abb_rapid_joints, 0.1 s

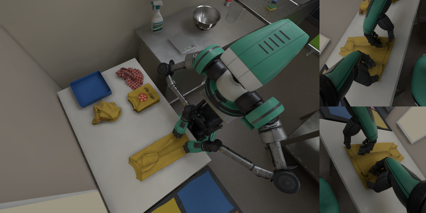R joints 47 40 -85 130 14 -74 61, 318 4 838, 1 -1 -100, 86 51 0, 29, tips 15 25 125, 21 68 125, 4 68 125, -12 69 122, -27 71 109. L joints 71 71 -107 137 27 -42 49, 317 121 838, -1 0 -100, -75 66 1, 28, tips 15 -25 124, 21 -68 125, 4 -69 125, -12 -69 122, -28 -71 109. Torso joints 292. Base. Camera 658 155 1916, -28 -34 -90, -83 55 5
T_ROB_R: MoveAbsJ [47.2,40.2,-85.1,130.5,13.6,-73.6,60.7], vmax, fine, tool0;
T_ROB_R: g_MoveTo 28.7;
T_ROB_R: Set_thumb [15.3,24.7,124.7];
T_ROB_R: Set_index [20.8,68.3,125.0];
T_ROB_R: Set_middle [4.0,68.5,125.0];
T_ROB_R: Set_ring [-12.4,69.4,121.9];
T_ROB_R: Set_little [-27.3,71.1,109.4];
T_ROB_L: MoveAbsJ [71.5,70.6,-107.1,137.1,26.9,-42.3,48.7], vmax, fine, tool0;
T_ROB_L: g_MoveTo 28.5;
T_ROB_L: Set_thumb [14.9,-24.9,124.4];
T_ROB_L: Set_index [21.2,-68.1,125.2];
T_ROB_L: Set_middle [3.9,-68.6,124.6];
T_ROB_L: Set_ring [-12.5,-69.2,121.8];
T_ROB_L: Set_little [-27.6,-71.2,109.0];
Set_torso [292.3];
Set_base [0.0,0.0,0.0];

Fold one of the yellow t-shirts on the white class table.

T_ROB_R: MoveAbsJ [47.1,40.1,-85.2,130.1,13.5,-73.3,60.6], vmax, fine, tool0;
T_ROB_R: g_MoveTo 29.4;
T_ROB_R: Set_thumb [14.3,24.7,123.7];
T_ROB_R: Set_index [20.8,69.3,126.0];
T_ROB_R: Set_middle [4.0,69.0,125.4];
T_ROB_R: Set_ring [-12.4,69.5,121.9];
T_ROB_R: Set_little [-27.3,71.3,109.4];
T_ROB_L: MoveAbsJ [71.2,70.3,-107.2,136.7,26.6,-42.1,48.8], vmax, fine, tool0;
T_ROB_L: g_MoveTo 30.1;
T_ROB_L: Set_thumb [15.1,-24.5,124.5];
T_ROB_L: Set_index [21.2,-69.8,126.0];
T_ROB_L: Set_middle [3.9,-69.6,125.9];
T_ROB_L: Set_little [-27.5,-71.2,109.0];
